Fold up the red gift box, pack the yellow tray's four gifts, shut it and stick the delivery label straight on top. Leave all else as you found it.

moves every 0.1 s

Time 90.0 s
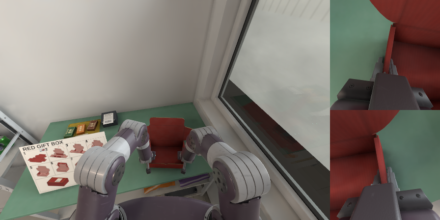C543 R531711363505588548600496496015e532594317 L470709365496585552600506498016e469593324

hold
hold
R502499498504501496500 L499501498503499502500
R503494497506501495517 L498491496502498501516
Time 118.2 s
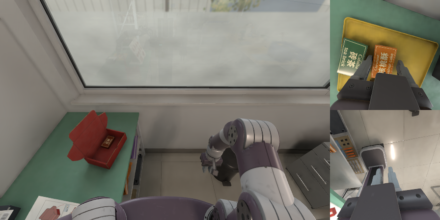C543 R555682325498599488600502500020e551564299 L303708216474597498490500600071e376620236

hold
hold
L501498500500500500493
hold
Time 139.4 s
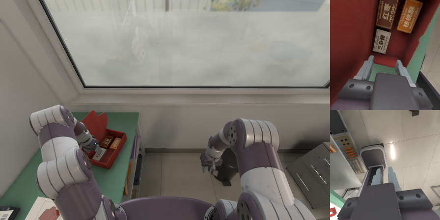C544 R555682325498599488600502500020e551564298 L388681352498600503599503484062e413571317

L499447464503480500500
L495450463503478501500
L490458461503479502500
L484467457502480502503
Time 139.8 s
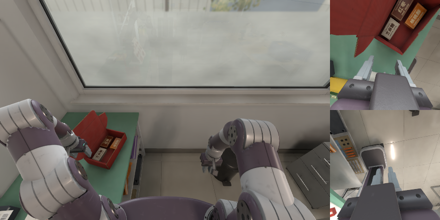C544 R555682325498599488600502500020e551564299 L385662336494599508599505514064e416553301

L477479453502480502500
L471488450502481503500
L467495448502482503500
L465498446501483504500
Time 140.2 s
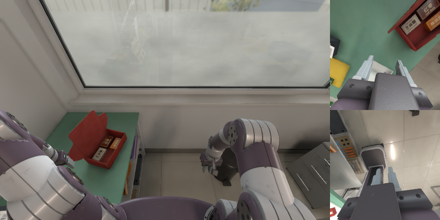C544 R555682325498599488600502500020e551564299 L374657318489599510592507538065e415547287

L464498446500483504500
L465498446500482504503
L464498445501482504500
L464498445500482505500
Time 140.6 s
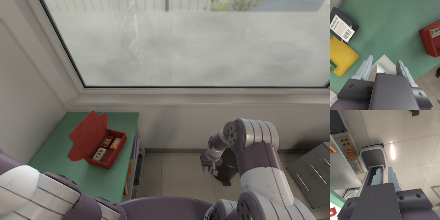C544 R555682325498599488600502500020e551564299 L357657293481598508577510563068e409547276

L464498445500482505500
L465499446500482504500
L465500446500483504500
L465501445500483504503
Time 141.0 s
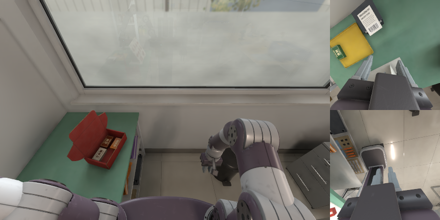C544 R555682325498599488600502500020e551564299 L341657270474597503559513580068e403550266

L468505445499484504500
L471511445499485504500
L473517445499486504500
L475521445499488504500
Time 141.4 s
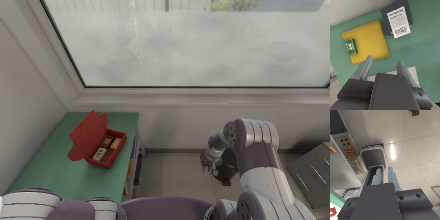C544 R555682325498599488600502500020e551564299 L329663248470595497540515590071e395557256

L477523445498489503500
L478525445498489503500
L478526445500489504500
L478526446501489504503
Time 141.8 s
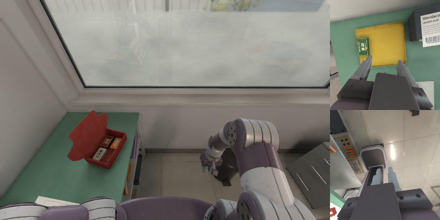C543 R555682325498599488600502500020e551564299 L319674225467594493525516595073e386570244

L478526446502490504500
L478527446503491505500
L479527448503491505500
L481523453502492505500
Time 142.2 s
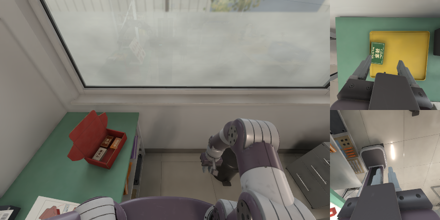C543 R555682325498599488600502500020e551564299 L310684205465593493513512598074e382590231

L488515469500495504500
L495506485500497502500
L499500495
hold
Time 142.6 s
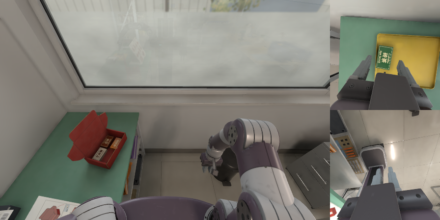C543 R555682325498599488600502500020e551564299 L307689197463592492508512599074e381599227

L500499500499500501500
hold
L501499501
hold
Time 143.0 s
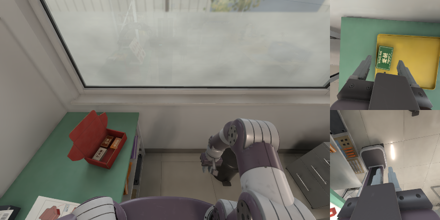C543 R555682325498599488600502500020e551564299 L306689197462592492508512599074e381599227

L501501500
L499514499
L498528498
L498534499
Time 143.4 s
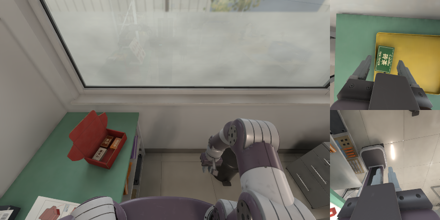C543 R555682325498599488600502500020e551564299 L305697196462592492508512599074e380606227

L499530499
L500526500
L501522500
L501514499
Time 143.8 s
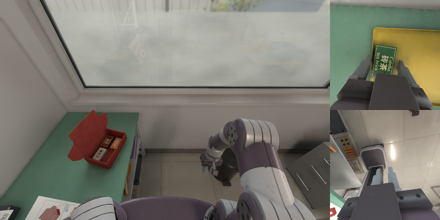C543 R555682325498599488600502500020e551564299 L305708196462592492508512599074e381619227

L501504497
hold
L501501499
hold
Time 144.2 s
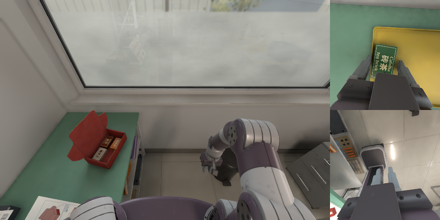C543 R555682325498599488600502500020e551564299 L305708195462592492508512599075e381621226

L501501500499500500493
hold
L501501500499500500493
hold
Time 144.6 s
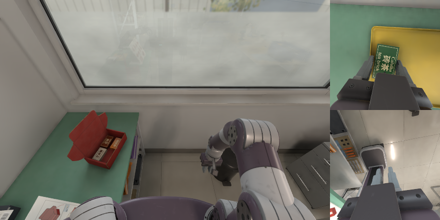C543 R555682325498599488600502500020e551564299 L305708195462592492508512599063e381621226

L501500500500500500493
hold
L501500501500500500493
hold
hold
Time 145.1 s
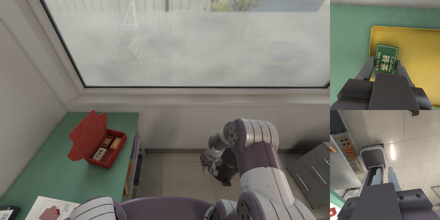C543 R555682325498599488600502500020e551564299 L305708195462592492508512599059e381621226

hold
L501482501
L501464504500501500500
L507457516499506499500
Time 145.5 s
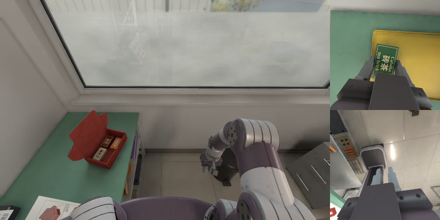C543 R556682325498599488600502500020e552564299 L306699196462592492509512599059e381612226

L516462531498512498500
L522465544496516495500
L525467552494518493500
L527468556492519492500
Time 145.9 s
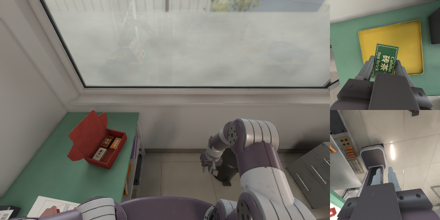C543 R555682325498599488600502500020e551564299 L315685215466594493533519593059e382588234

L528469556492520492500
L528470555494521492500
L527471555497521493500
L527472555499522493500
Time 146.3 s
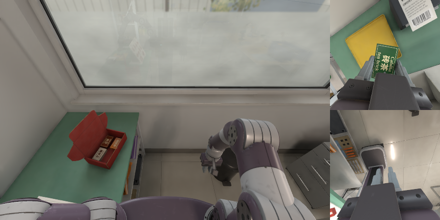C543 R555682325498599488600502500020e551564299 L326674238473596494560521577059e387570248

L528472555499523494500
L529472554499523494500
L529472554499523494500
L528472554499523494500
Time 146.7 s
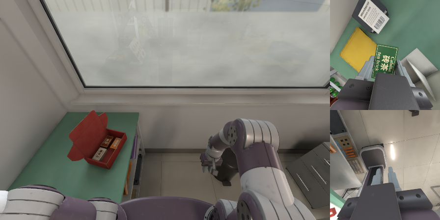C544 R555682325498599488600502500020e551564299 L338662261480598499584517552059e395557260

L528473554499523495500
L529473554499523495500
L529472553499523495500
L529472553499523496500
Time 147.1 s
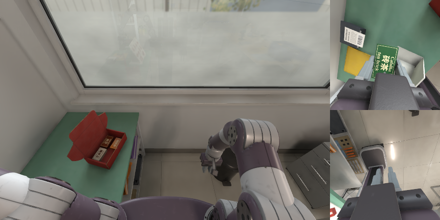C544 R555682325498599488600502500020e551564299 L348653281486599502596513525059e405549270

L529473553499523496500
L530475552499523496500
L530478551499522496500
L530487549500518498500
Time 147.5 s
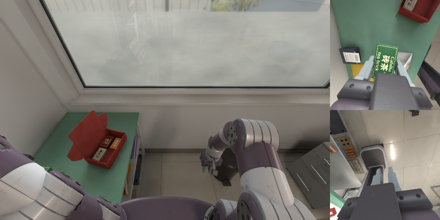C544 R555682325498599488600502500020e551564299 L361642306492600502599508489059e414544278

L530498547502513500500
Re500500499 L531513544503508501500e507500521
L531524542504505502500
L531532541505502502500
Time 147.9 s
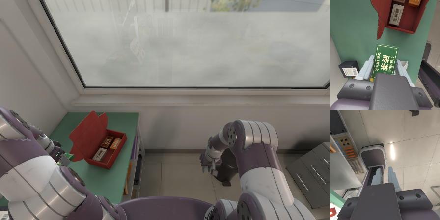C544 R555683325498599488600502500020e551565299 L372649322491599506597510479059e417545287

L531536540507500502500
L532539539510501497500
L532541539513502492500
L530543538514503488500
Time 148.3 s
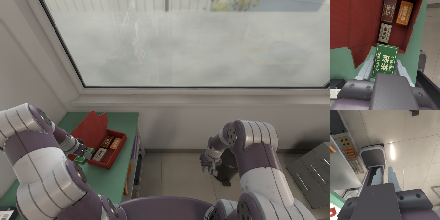C544 R555683325498599488600502500020e551565298 L387669342497598521597507478059e416554299

L529543538513504486500
L528539537511503488500
L526534534509502492500
L519521522506501496500
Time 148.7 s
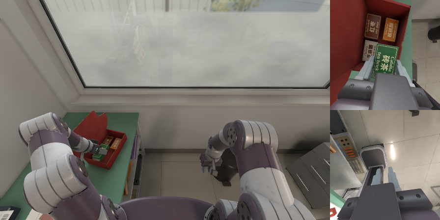C544 R555683325498599488600502500020e551565298 L399685357514594533596495474059e412571308

L510509510
hold
hold
hold
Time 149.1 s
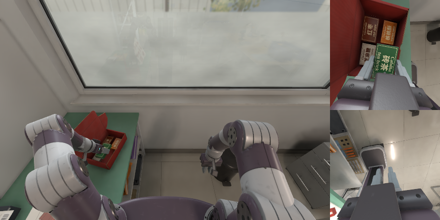C544 R555683325498599488600502500020e551565298 L399687359514593534597495474059e413574310

hold
L502514500
L503528499
L503533499
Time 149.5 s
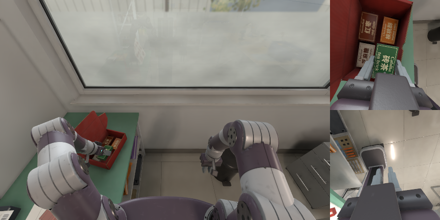C544 R555683325498599488600502500020e551565298 L400695359514593534596495474059e412580311

L503530499501500500500
L504526498
L504522497
L503520498500500500500
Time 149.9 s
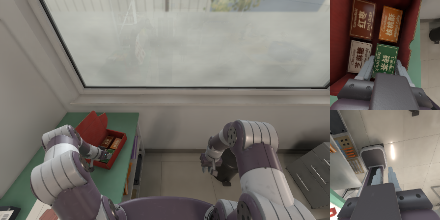C544 R555683325498599488600502500020e551565298 L401706359514593535596495474059e411590313

L501517498
L500510499
L500504499500500500510
L501501499500499500505
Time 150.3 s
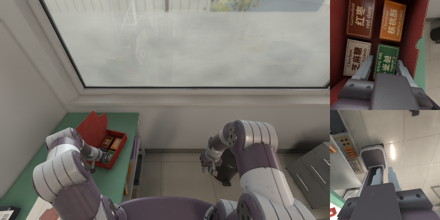C544 R555683325498599488600502500020e551565298 L401710359515593535596495473068e411595313

hold
L501499499500500500500
hold
hold
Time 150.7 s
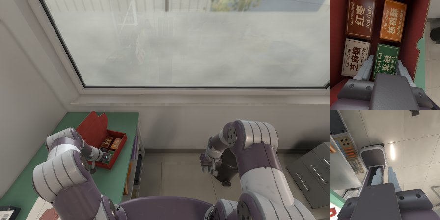C544 R555683325498599488600502500020e551565298 L401710359514593535596495474063e411595313

L499479498
L498460497498500501500
R500498499 L500449489490499502500
R496496502501500500500 L503449482484498503497
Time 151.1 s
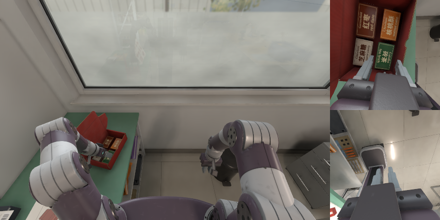C544 R555682325498599488600502500020e551565298 L401694355512596526597495476063e412581313

R483487510504499501500 L508460483486497502500
R469476518507499502497 L512473488490495501496
R460469523508499503500 L514482492494494499500
R456466526509499504497 L515485494496494498500
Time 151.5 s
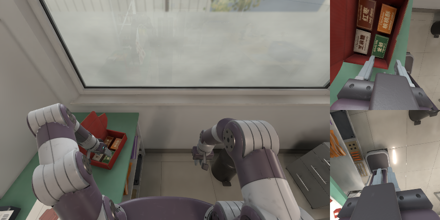C544 R541672333497600498600503502014e545559294 L406683351510598515598493484058e417567314

R455465527509499504500 L516486494496494498500
R455465527509499504496 L516486495496493498497
R455465527509498504500 L516487495496493498500
R454465526509498504500 L516486496497493498500
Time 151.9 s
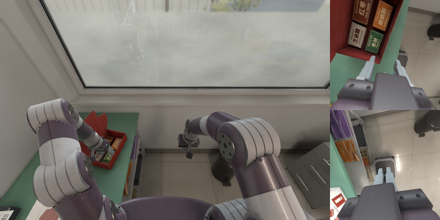C544 R522658345493599511600507504010e539554289 L412677349511599511599490495055e422561313

R454465526510499504500 L516486495497493498500
R455464526510499504497 L516486495496493498497
R457465526509499503500 L515487495497494498500
R461469523508499503495 L515489495497495498500
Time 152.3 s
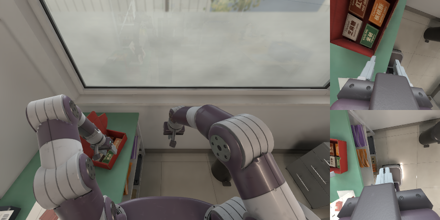C544 R505645355489597523599509506004e534551288 L418673347512599508599487504052e426556311

R474480515505499503500 L510492497498496499500
R488490507503499502500 L505495498
R496495502
L501499499500500499497
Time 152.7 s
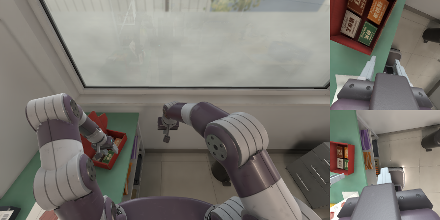C544 R498639360487595528599511508000e532550289 L421671346513599506599487508052e428555310

R501499499
L501499499500500500500
hold
hold
hold
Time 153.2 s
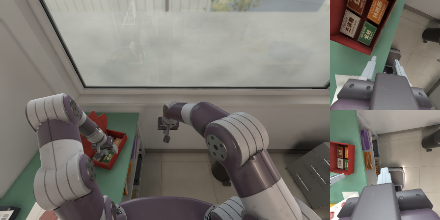C544 R498639360487595528599511508000e532550289 L421671347514599506599486508049e428555310

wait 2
R501498498
hold
R500499498
hold
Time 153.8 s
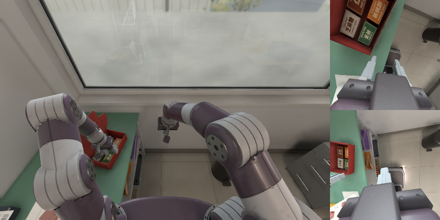C544 R497639359487595528599511508000e532550289 L421671347514599506599486508049e428555310

hold
hold
B502498504
B506495512
L501499500 B511491520
